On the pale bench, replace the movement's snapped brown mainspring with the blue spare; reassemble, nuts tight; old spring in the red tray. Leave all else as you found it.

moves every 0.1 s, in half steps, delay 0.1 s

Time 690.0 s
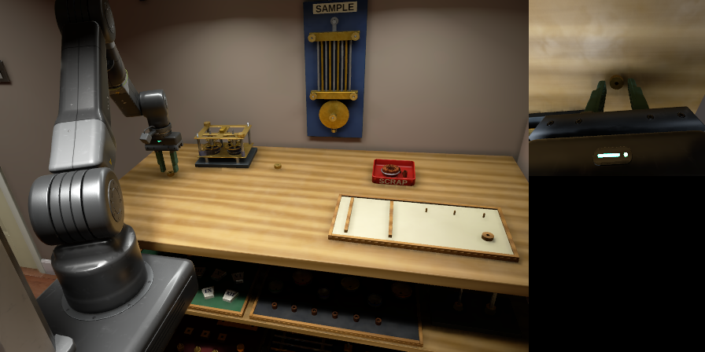C528 R408649536500600500402500520034e401523473

R501510496
R501502499
hold
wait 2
R500498497500500500466
hold
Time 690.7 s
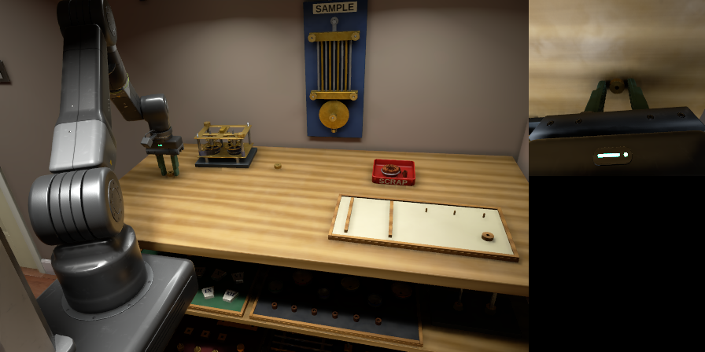C528 R408651536500600500402500520034e401524474

hold
hold
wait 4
R501488499
R501474499500498500500
R501452499500486500500
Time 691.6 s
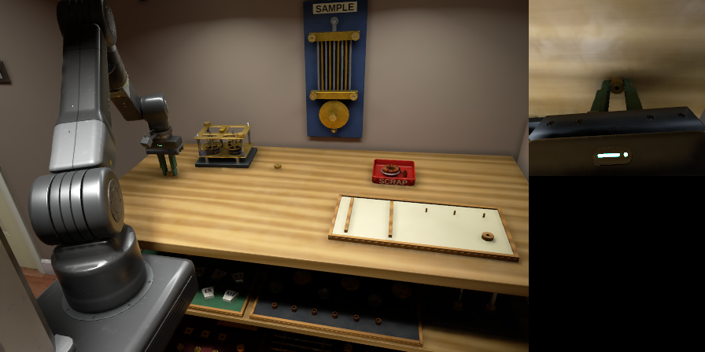C528 R408650536500600500402500520022e401522473

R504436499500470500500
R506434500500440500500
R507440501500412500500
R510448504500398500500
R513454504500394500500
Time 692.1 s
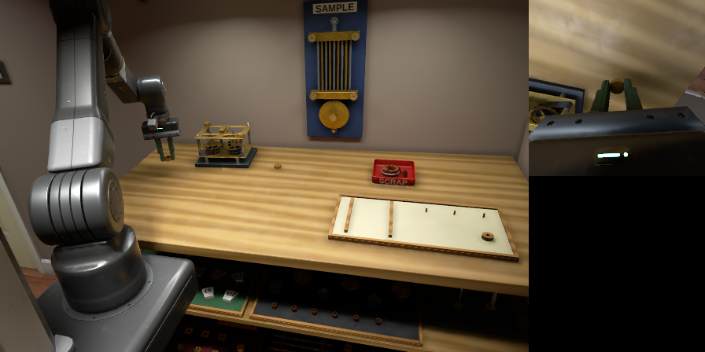C528 R409634537500600500405500469022e403514466

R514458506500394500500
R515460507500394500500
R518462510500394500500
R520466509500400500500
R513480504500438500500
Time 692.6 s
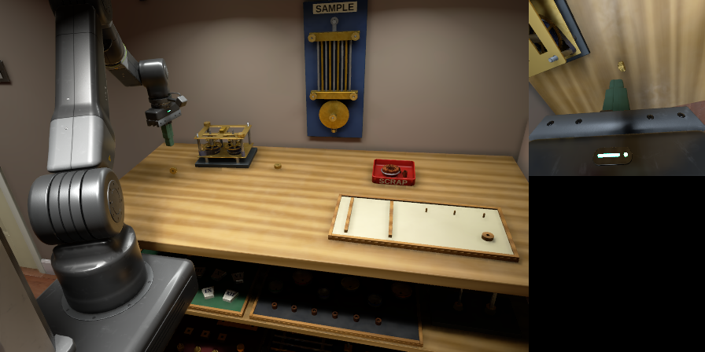C528 R413624539500600500473500404000e405511464

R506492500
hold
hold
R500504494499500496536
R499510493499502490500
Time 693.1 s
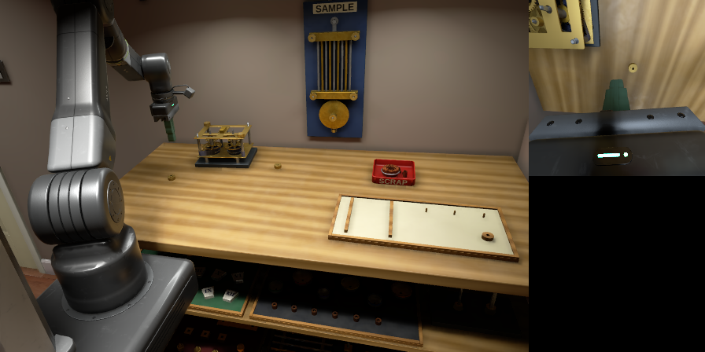C528 R414622540500600500491500400000e405511464

R497518489497506480500
R497526486496508473500
R494534483495508466500
R495536480493508462500
R495540477492510457500
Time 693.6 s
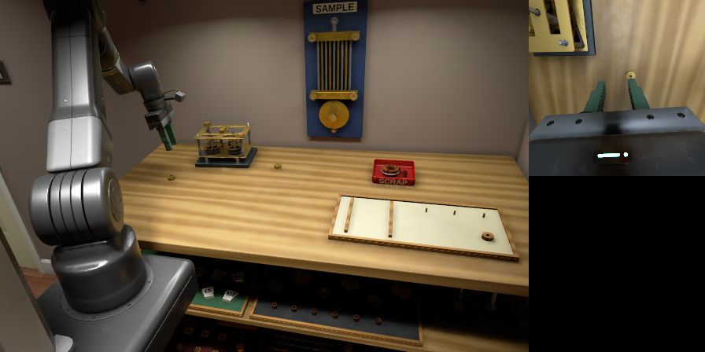C528 R413629537523597495485499401036e397517467

R496542479492512457500
R496542479492510457500
R496540479493510459500
R496536482495508463500
R496530484495508469500
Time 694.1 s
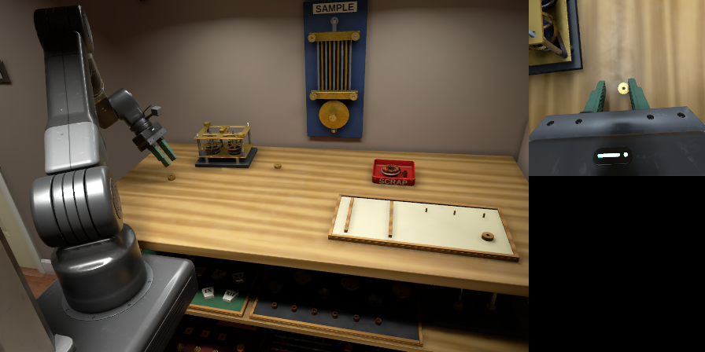C528 R412640531557581484475499403036e384532475

R499520487495506477500
R502512490497504486500
R500504494
hold
hold
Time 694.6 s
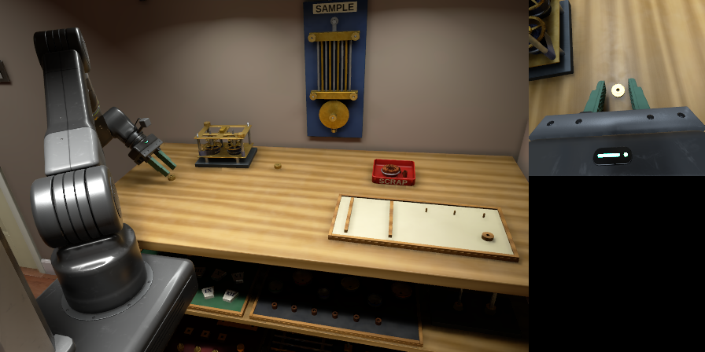C528 R411645530568571480471501404036e380538477

hold
R503504497
R503510497
R503516497
R500518497
R500516497499500499500
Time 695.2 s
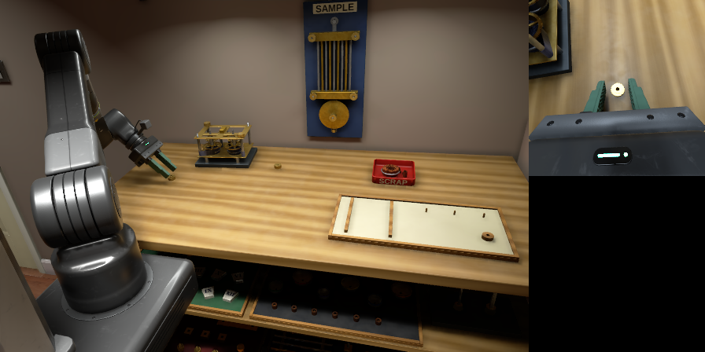C528 R411647529568571480471500404036e380540478

R501512499
R501506499
hold
hold
R501498496501500501464
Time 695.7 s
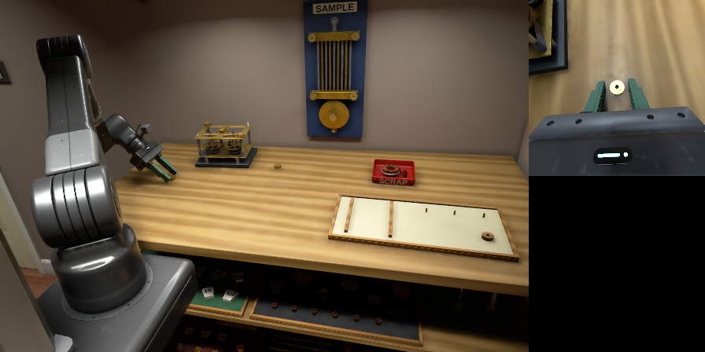C528 R411650529568570479471500404036e380542479

hold
R501498499
hold
hold
hold
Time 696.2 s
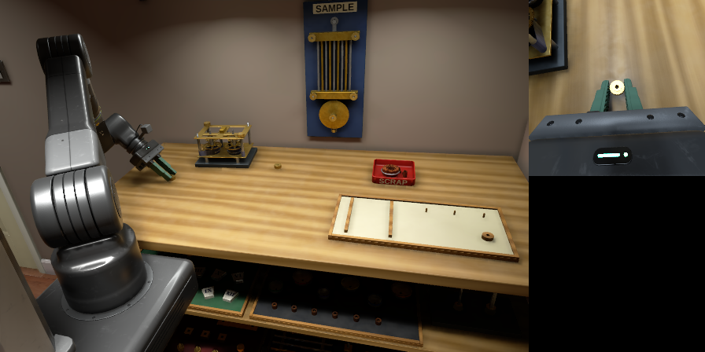C528 R411650529568571480471500404022e380542479

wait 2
R501496499501500504500
R501494499503500509500
R501490496504500516500
R501490496507500524500
R501488499508500531500
